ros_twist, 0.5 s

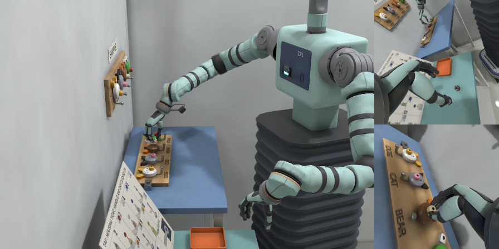R 488 -339 910, 1 -1 -100, 96 27 0, 13, tips 12 25 105, 20 50 105, 6 51 104. L 393 366 934, 0 1 -100, -37 93 1, 61, tips 13 -2 105, 20 -76 106, 6 -76 106. Base. Camera 919 1298 1639, -31 -88 -37, -94 33 -1

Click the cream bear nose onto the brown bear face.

right_twist: {linear: {x: -0.003, y: 0.000, z: -0.009}, angular: {x: 0.02, y: -0.02, z: 0.00}}
right_gripper: {position: 0.000}
right_thumb: {thumb_x: 0.000, thumb_y: 0.000, thumb_z: 0.000}
right_index: {index_x: 0.000, index_y: 0.000, index_z: 0.000}
right_middle: {middle_x: 0.000, middle_y: 0.000, middle_z: 0.000}
left_twist: {linear: {x: 0.000, y: 0.000, z: 0.000}, angular: {x: 0.00, y: 0.00, z: 0.00}}
left_gripper: {position: 0.061}
left_thumb: {thumb_x: 0.000, thumb_y: 0.000, thumb_z: 0.000}
left_index: {index_x: 0.000, index_y: 0.000, index_z: 0.000}
left_middle: {middle_x: 0.000, middle_y: 0.000, middle_z: 0.000}
cmd_vel: {linear: {x: 0.000, y: 0.000}, angular: {z: 0.000}}
